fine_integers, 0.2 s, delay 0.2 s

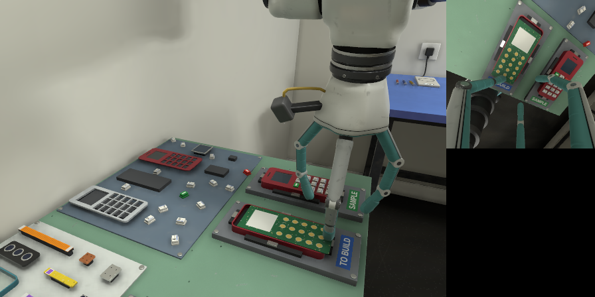R 290 58 841, 6 -14 -99, 42 -89 16, 77, tips 0 -44 199, 39 23 199, -39 22 200. Base. Camera 117 402 1105, 70 -57 -43, -63 -78 -1
28956,5795,84059,29159,6468,471,7697,0,-4447,19939,3898,2256,19944,-3915,2247,19953,0,0,0

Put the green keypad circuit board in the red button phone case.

29780,6243,83835,29165,6470,462,7755,0,-4481,19944,3926,2283,19947,-3940,2274,19956,0,-6,0
